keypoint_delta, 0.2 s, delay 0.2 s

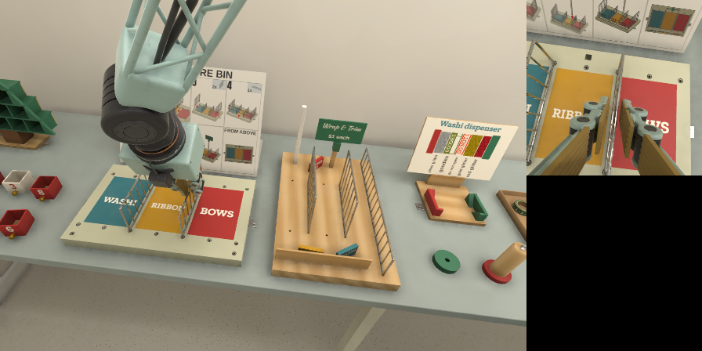R -148 527 513, 4 90 42, 99 0 -10, 18. Camera 603, 4 68 73, 100 -6 0

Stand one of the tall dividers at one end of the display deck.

R505450501495500500504500499
